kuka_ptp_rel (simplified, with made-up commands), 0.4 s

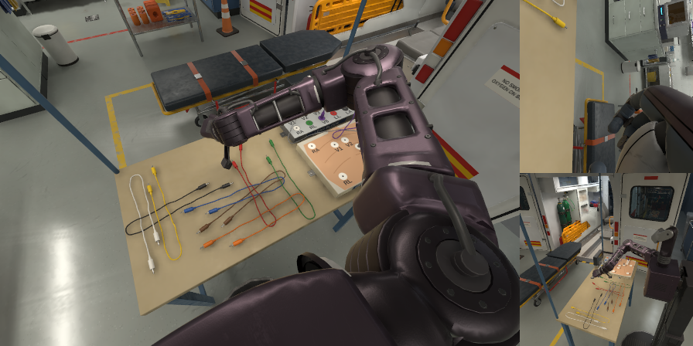R joints 89 43 -113 113 27 -59 45, 545 -133 1028, 36 -41 -84, 76 65 1, 19, tips 14 17 91, 14 62 91, 5 37 62, -8 34 56, -18 33 50. Torso joints 787. Base. Head -28 57. Camera 113 -35 1495, 48 -25 -84, -47 -88 0

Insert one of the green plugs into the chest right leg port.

PTP_REL {A1 -3.46, A2 8.67, A3 7.27, A4 -5.32, A5 13.36, A6 8.76, A7 11.55}
GRIP(20.9)
